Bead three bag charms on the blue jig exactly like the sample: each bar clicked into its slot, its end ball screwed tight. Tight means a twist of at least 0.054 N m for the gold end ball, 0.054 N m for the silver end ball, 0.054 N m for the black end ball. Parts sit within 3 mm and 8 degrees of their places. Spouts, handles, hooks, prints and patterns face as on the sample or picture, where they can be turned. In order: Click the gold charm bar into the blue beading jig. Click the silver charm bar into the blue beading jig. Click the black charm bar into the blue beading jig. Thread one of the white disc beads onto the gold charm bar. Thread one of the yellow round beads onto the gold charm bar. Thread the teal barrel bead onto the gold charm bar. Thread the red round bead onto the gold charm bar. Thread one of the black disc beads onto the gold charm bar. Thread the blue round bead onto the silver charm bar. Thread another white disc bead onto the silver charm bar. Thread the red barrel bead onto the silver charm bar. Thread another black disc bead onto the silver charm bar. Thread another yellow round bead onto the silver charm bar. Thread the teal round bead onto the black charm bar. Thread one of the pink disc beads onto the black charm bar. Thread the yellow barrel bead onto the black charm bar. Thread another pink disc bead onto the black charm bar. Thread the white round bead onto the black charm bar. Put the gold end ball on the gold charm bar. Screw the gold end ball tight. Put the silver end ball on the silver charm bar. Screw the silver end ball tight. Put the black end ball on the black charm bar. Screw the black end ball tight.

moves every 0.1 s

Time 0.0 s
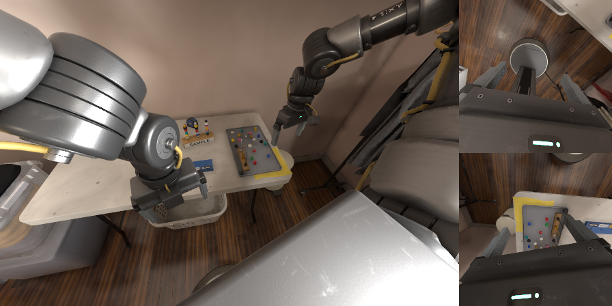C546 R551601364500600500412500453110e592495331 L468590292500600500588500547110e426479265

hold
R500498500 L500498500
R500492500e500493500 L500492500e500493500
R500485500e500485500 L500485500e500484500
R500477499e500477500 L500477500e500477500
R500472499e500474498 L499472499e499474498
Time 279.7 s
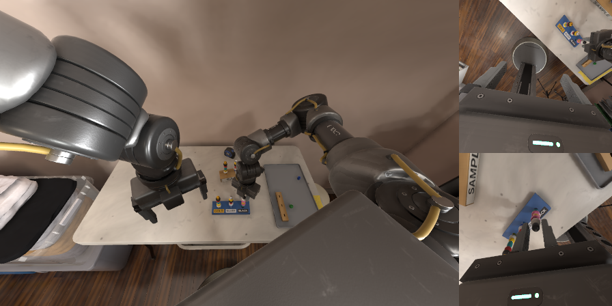C546 R514667336500600500582500442025e563570360 L468591292500600500588500547110e426479265

R500499499500442500500e497496501
R500500500500442500500
R500500500500442500500e498494502
R500500500500442500500
R500499500500441500500
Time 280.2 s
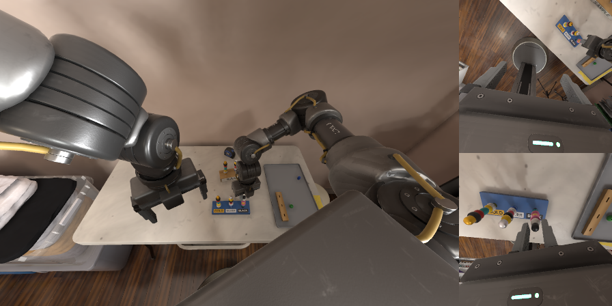C546 R514667336500600500589500545025e561568361 L468590292500600500588500547110e426479265

R500500500500441500500e497495501
R500500500500442500500
R500500500500443500500
R500500500500454500500
R500500500500475500500
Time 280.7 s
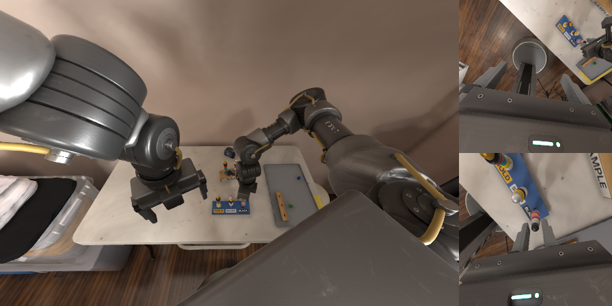C546 R514667336500600500526500597025e560566361 L468591292500600500588500547110e426479265

hold
hold
hold
R500500499500500500475
hold
hold
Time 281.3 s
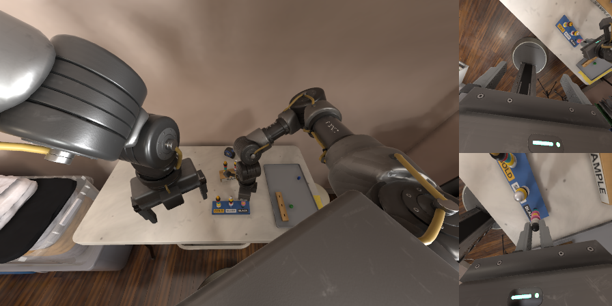C546 R514667336500600500519500598016e560566361 L468591292500600500588500547110e426479265

hold
R500500500500513500500e501498501
R500500500500534500500
R500500500500552500500
R500500500500559500500
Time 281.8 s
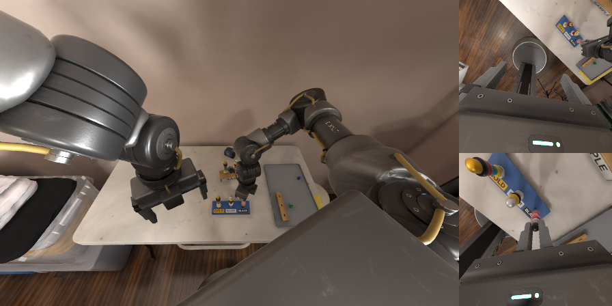C546 R514667336500600500554500584014e560567361 L468591292500600500588500547110e426479265

R500500500500561500500e502504499
R500500500500561500500
R500500500500561500500
R500500500500561500500e501503499
R500500500500561500500
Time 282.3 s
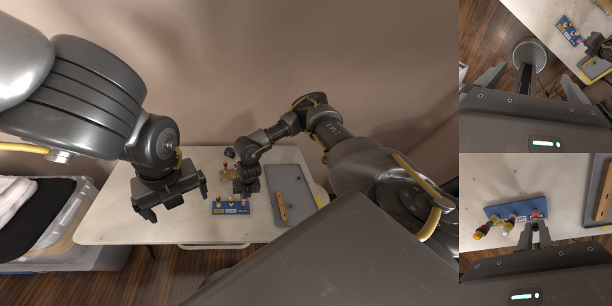C546 R514667336500600500600500497014e562569360 L468591292500600500588500547110e426479265

R500500500500561500500
R500500500500561500500
R500500500500561500500
R500500500500560500500e501503499
R500500500500561500500
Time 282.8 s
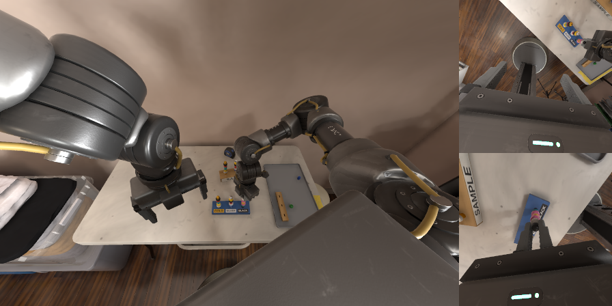C546 R514667336500600500549500413014e563571360 L468590292500600500588500547110e426479265

R500500500500561500500
R500500500500561500500
R500500500500560500500e500503499
R500500500500561500500
R499500500500549500500
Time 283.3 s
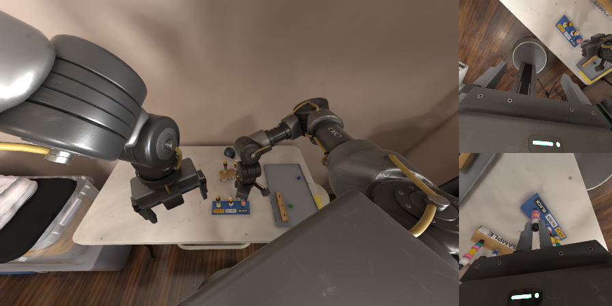C546 R514667336500600500452500413014e564573359 L468591292500600500588500547110e426479265

R500500500500528500500
R500500500
hold
hold
R500500500500501500512
hold
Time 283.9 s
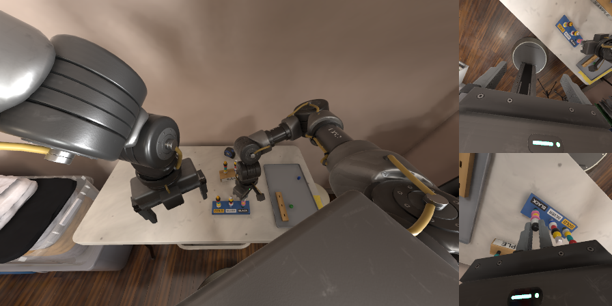C546 R514667336500600500432500427014e564574359 L468591292500600500588500547110e426479265

hold
hold
R500495500
R500487500e497486503
R501476500500499500500e497472506
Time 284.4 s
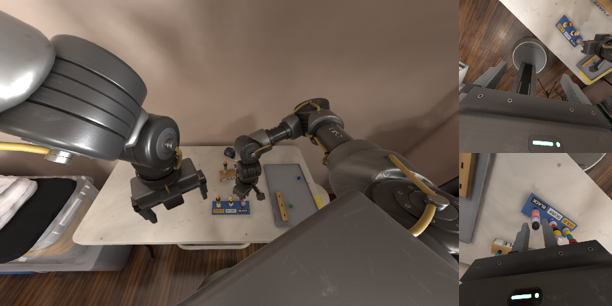C546 R514666336500600500432500427026e564572359 L468591292500600500588500547110e426479265

R502466500500497500500e497463506
R509462503500493500500e507458504
R519466506500487500500e520461500
R529474509500483500534
R536480511500481500500
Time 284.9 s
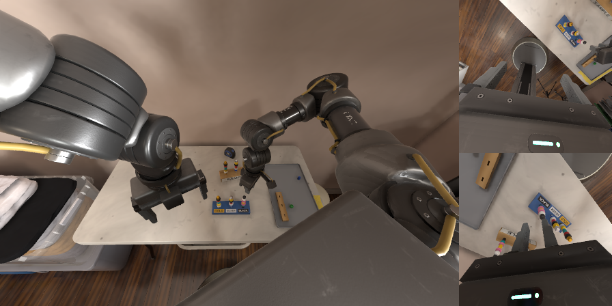C546 R521649339500600500444500417026e571554361 L468591292500600500588500547110e426479265

R534486511500483499500
R527490509500487499500
R516493505500492500500
hold
R501499500
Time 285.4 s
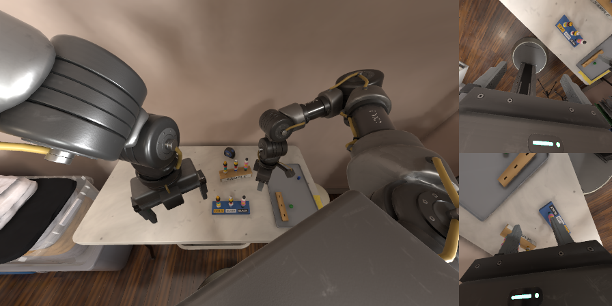C546 R532645342499600500461500408060e585551356 L468591292500600500588500547110e426479265

hold
hold
hold
hold
hold
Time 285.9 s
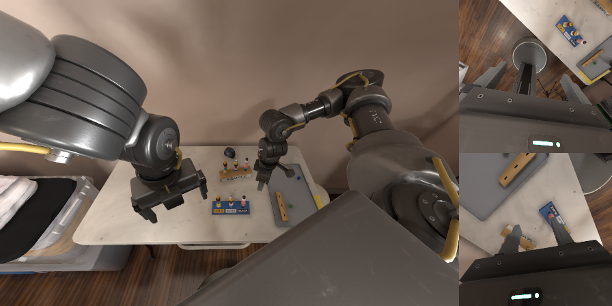C546 R532645342500600500461500408060e585551356 L468591292500600500588500547110e426479265

hold
hold
hold
hold
hold
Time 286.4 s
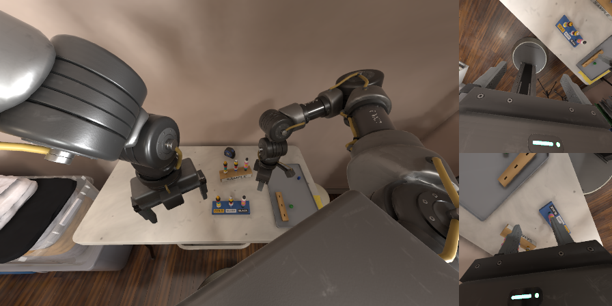C546 R532645342500600500461500408060e585551356 L468591292500600500588500547110e426479265

done
